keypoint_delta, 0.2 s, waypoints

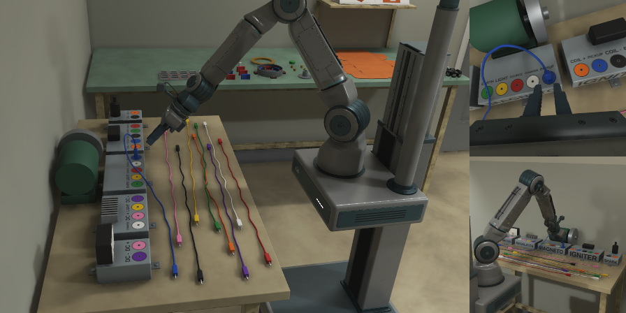R -224 668 1324, -66 74 -14, -8 12 99, 19. Base. Camera 1580, 2 48 88, 100 -5 0

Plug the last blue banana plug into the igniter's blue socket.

R512453501512511498520517498 B500500500
